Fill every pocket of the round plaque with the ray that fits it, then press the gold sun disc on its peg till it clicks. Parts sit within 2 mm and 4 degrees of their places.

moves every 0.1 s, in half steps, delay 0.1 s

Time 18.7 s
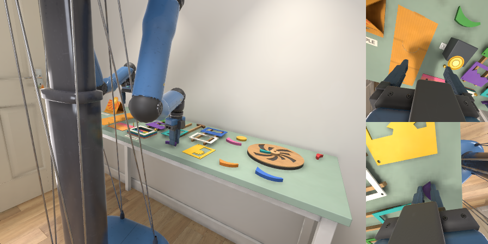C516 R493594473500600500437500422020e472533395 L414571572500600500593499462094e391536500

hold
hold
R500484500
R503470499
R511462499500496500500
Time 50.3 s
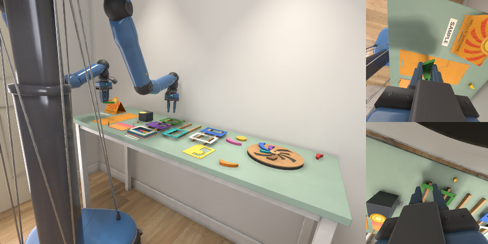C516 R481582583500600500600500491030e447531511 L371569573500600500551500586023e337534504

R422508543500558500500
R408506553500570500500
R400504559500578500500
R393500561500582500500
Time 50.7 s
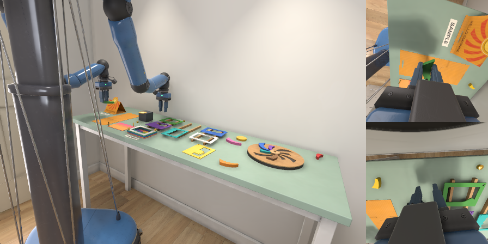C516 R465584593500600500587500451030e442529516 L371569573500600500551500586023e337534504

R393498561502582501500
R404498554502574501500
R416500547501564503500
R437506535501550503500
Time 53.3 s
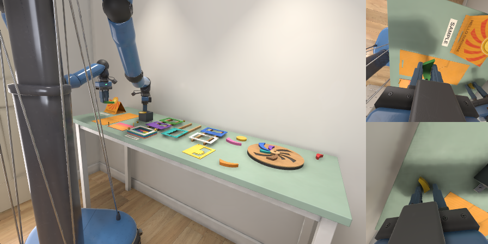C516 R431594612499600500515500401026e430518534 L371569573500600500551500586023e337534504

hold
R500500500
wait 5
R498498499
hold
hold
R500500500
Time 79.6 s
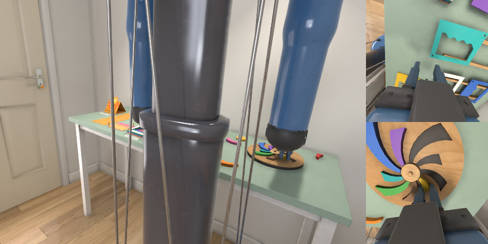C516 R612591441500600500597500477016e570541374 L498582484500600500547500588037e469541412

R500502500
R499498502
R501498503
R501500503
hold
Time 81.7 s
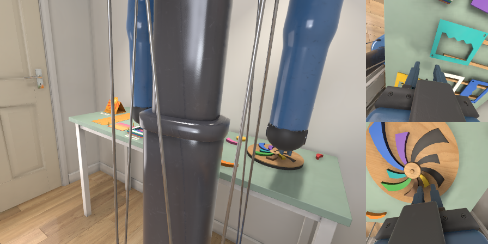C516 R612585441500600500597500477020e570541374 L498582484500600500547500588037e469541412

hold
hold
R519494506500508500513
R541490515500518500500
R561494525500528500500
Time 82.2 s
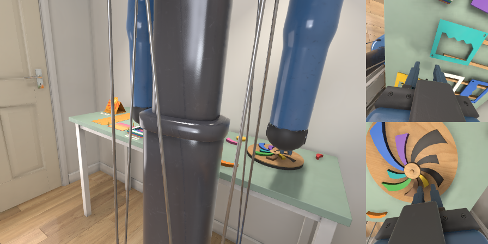C516 R614584441500600500597500475020e571541376 L498582484500600500547500588037e469541412

R576498530500536500500
R593500538500542500500
R604500541500548500500
R608498542501550498500
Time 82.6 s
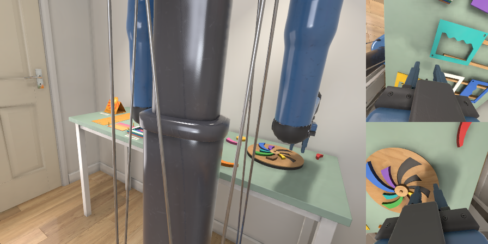C516 R633584449499600500584501446033e585538391 L498582484500600500547500588037e469541412

R606498542499550497500
R597498539501546498500
R583500535501538498500
R563506526500530500500
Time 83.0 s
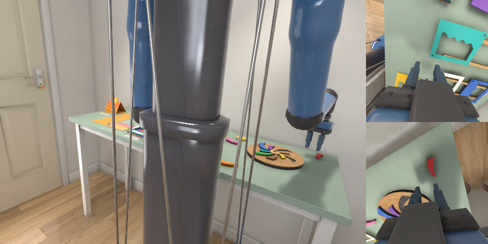C516 R653584457500600500563500422033e597532401 L498582484500600500547500589037e469541412

R543512518500522500500
R524518510501512498500
R511518504501504498500
R504510501501502498500
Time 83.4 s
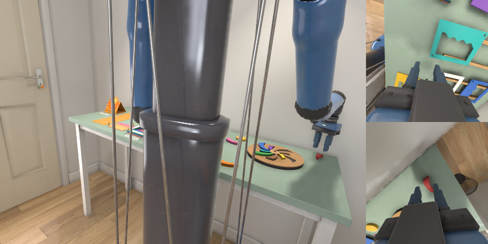C516 R664586461500600500548500412033e606526407 L498582484500600500547500588037e469541412

hold
hold
R500500500
R500504500
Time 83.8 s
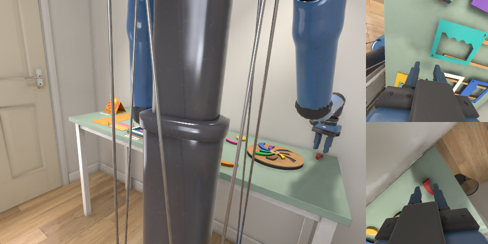C516 R665588461500600500547500412033e606526407 L498582484500600500547500588037e469541412

R500518500500498500500
R499530502500496500500
R499530502500496500500
R500520500
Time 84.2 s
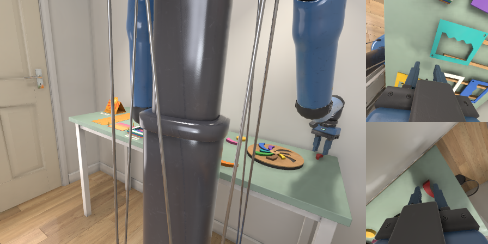C516 R665592461500600500549499413033e606526407 L498582484500600500547500588037e469541412

R500510500
hold
hold
R500498500502500501483
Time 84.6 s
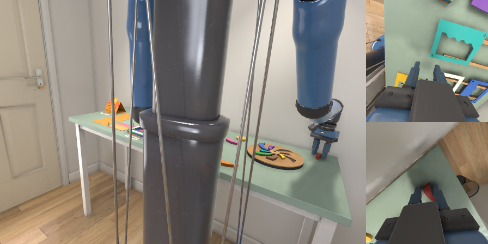C516 R665595461500600500549500413033e607525407 L498582484500600500547500588037e469541412

hold
hold
hold
hold
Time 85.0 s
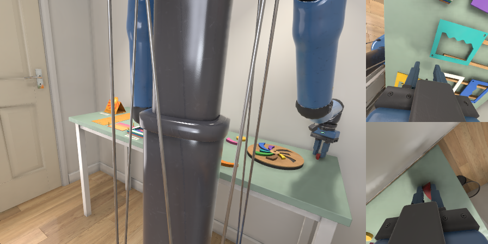C516 R665594461500600501549500413020e607526407 L498582484500600500547500588037e469541412

hold
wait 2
R500484500
R498470499
R490460497500506500500
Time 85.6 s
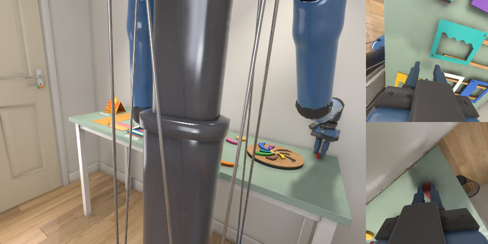C516 R665591462500600501549500413019e606526407 L498582484500600500547500588037e469541412

R474458496499518502500
R446460491497536501500
R420466488498554499500
R398480485500572500500
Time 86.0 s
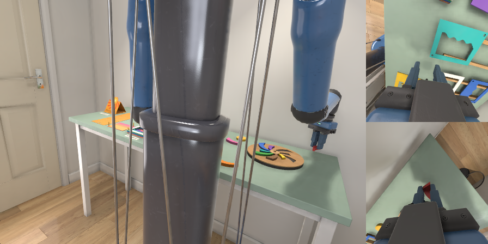C516 R656583460500600500531500405019e602529405 L498582484500600500547500589037e469541412

R386494483500580500500
R392500483499576502500
R406504485499566502500
R430510491499550502500
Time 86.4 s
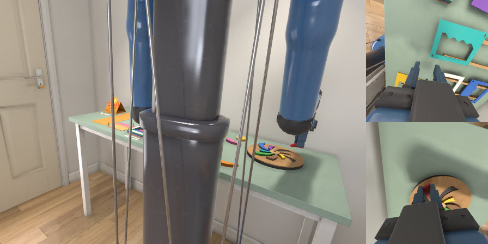C516 R631582457501600500470500405019e584537393 L498582484500600500547500588037e469541412

R450514493500534500500
R470518495502522501500
R486518498502512501500
R494512498
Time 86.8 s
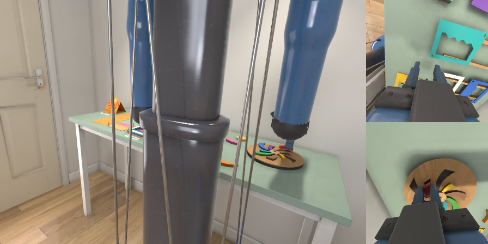C516 R623585456500600500453500412019e580539390 L498582484500600500547500588037e469541412

R498504499
hold
hold
hold
R500510500
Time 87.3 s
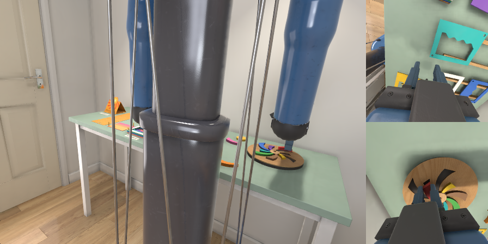C516 R623586456500600500453500412019e580539389 L498582484500600500547500588037e469541412

R503520499
R501520498
R500514500
R498508499
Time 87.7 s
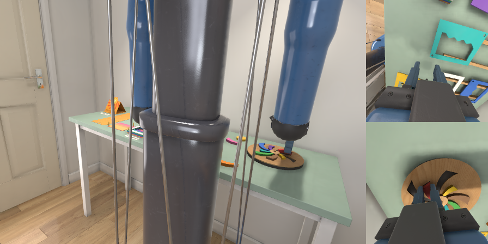C516 R623590456500600500453500412019e580539389 L498582484500600500547500588037e469541412

R498504499
R500504500
R502504501
R502504501
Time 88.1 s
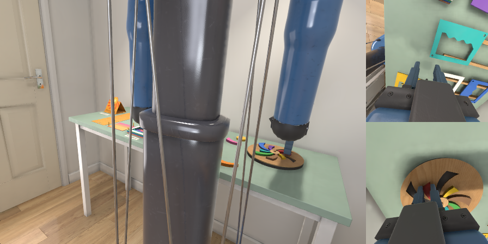C516 R623591456500600500453500412019e580539389 L498582484500600500547500588037e469541412

R500504500
hold
hold
R500502500499500502515
hold
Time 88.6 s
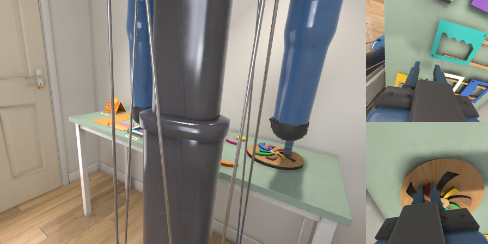C516 R623591456500600500453501412019e580539389 L498582484500600500547500588037e469541412

hold
hold
hold
hold
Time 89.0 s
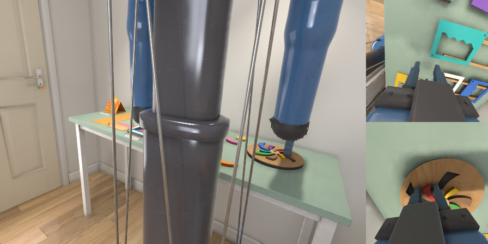C516 R623592456499600500453500412034e580539389 L498582484500600500547500588037e469541412

R500484500
R500470500
R490462497
R478464491
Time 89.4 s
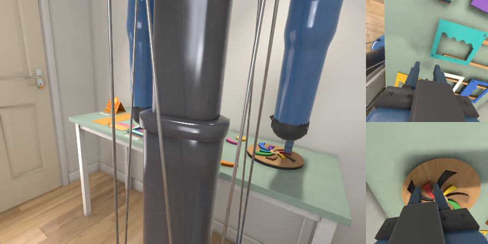C516 R623588456500600500453500412034e580539389 L498582484500600500547500588037e469541412

R452478481500502500500
R423492472500504500500
R403500463498504499500
R392500458500504500500
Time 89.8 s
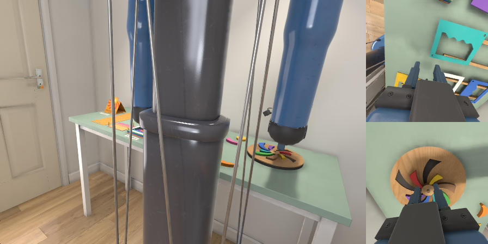C516 R610583451500600500451500413034e575540383 L498582484500600500547500588037e469541412

R387500458500506500500
R387500458
R387502458499504502500
R387502458499506502500
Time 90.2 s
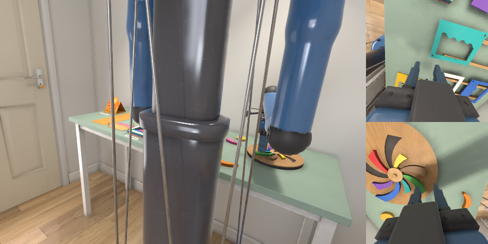C516 R585583442501600500448500414034e568541368 L498582484500600500547500588037e469541412

R387500458499506502500
R387500458501504503500
R397500461501504503500
R412502466499504502500
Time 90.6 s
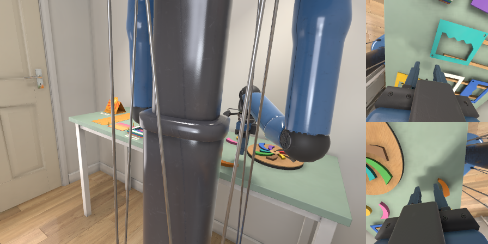C516 R561583433501600500445501416034e571539356 L498582484500600500547500588037e469541412

R432508477
R452516485499502502500
R471520491
R485520493
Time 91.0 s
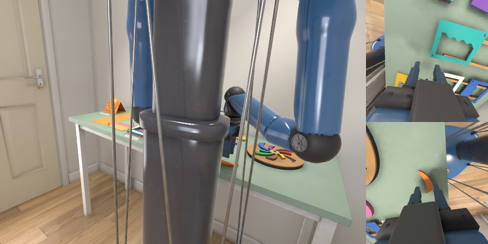C516 R548586429501600500443501418034e576539355 L498582484500600500547500588037e469541412

R494512498
hold
hold
R500516500
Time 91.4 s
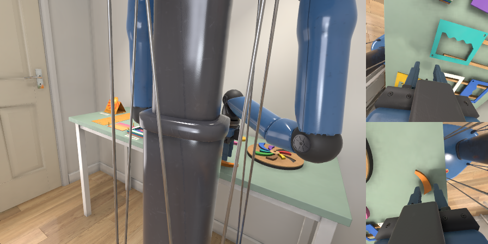C516 R546588428500600500443500418034e577539355 L498582484500600500547500588037e469541412

R500532500500498500500
R500532500
R500520500
R500510500
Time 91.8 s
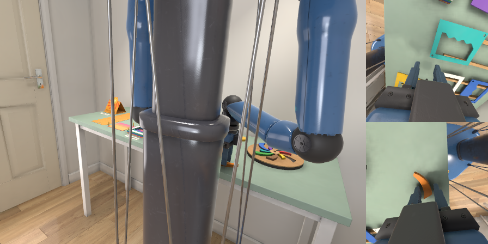C516 R546594428500600500444500417034e577539355 L498582484500600500547500588037e469541412

hold
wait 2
R500498500500500500484
hold
hold
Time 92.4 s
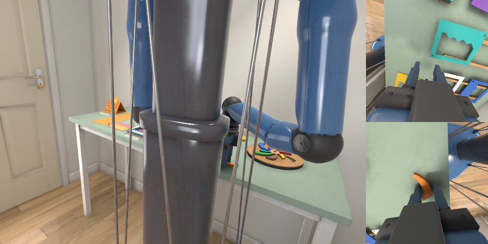C516 R546594428500600500444500417034e577539355 L498582484500600500547500588037e469541412

R500500500
hold
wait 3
R500486500
R502470501
